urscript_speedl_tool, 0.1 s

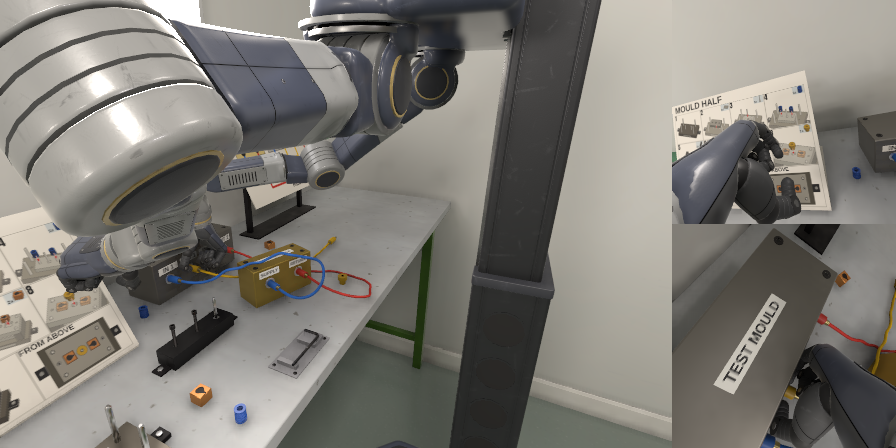R -343 435 798, -32 87 -37, 42 48 77, 12, tips 16 28 106, 17 65 107, 7 44 65, -10 42 57, -22 41 52. L -367 301 531, -26 87 42, 94 32 -8, 16, tips 18 -25 106, 17 -68 107, 6 -44 74, -10 -40 66, -21 -39 60. Base. Camera 1324, 0 36 93, 100 0 0

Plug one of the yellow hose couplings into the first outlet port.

speedl(in_tool([0.000, 0.000, 0.000, 0.00, 0.00, 0.00]), a=5) # right
rq_move(210) # right
set_thumb([0.000, 0.000, 0.000]) # right
set_index([0.000, 0.000, 0.000]) # right
set_middle([0.000, -0.004, 0.015]) # right
set_ring([-0.003, 0.003, 0.014]) # right
set_little([0.000, -0.001, 0.013]) # right
speedl(in_tool([0.000, 0.000, 0.000, 0.00, 0.00, 0.00]), a=5) # left
rq_move(214) # left
set_thumb([0.000, 0.000, 0.000]) # left
set_index([0.000, 0.000, 0.000]) # left
set_middle([0.000, 0.000, 0.000]) # left
set_ring([0.000, 0.000, 0.000]) # left
set_little([0.000, 0.000, 0.000]) # left
set_base([0.000, 0.000, 0.00])
